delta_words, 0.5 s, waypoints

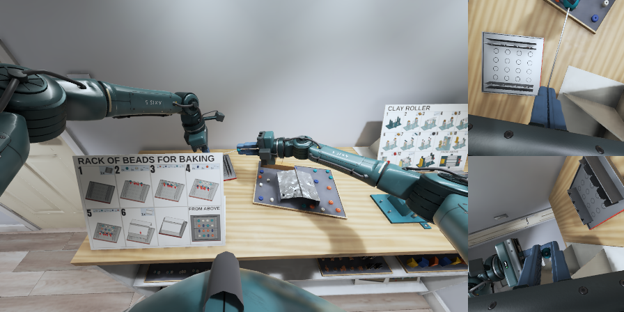R 26 384 483, -92 27 30, 24 96 -13, 15. L -95 405 468, 21 98 3, 12 1 -99, 0. Base. Camera 573, 0 65 76, 100 0 0

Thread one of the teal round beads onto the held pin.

R left 66 down 15 near 7 tipaway 0 close 3 L right 0 close 1 B500500500
